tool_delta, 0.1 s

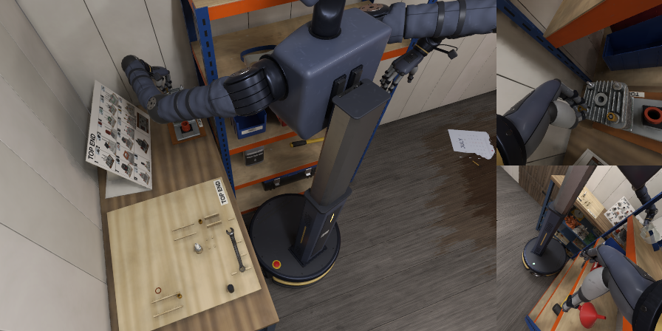R 570 893 962, 0 100 0, -88 0 -47, 96, tips 15 -12 123, 21 106 124, 4 106 125, -13 107 122, -28 104 102. L -395 948 1038, -1 100 0, -52 0 -85, 0, tips 17 -38 124, 25 -54 126, 5 -52 124, -11 -43 56, -21 -42 51. Base. Camera 1135, -3 83 55, 100 4 0

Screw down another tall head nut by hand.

R498500500500500500500t500500500i500500500m500500500r500500500 L498497500500500521500t499479492i496514494m501506496r500500500l501501501 B500500500
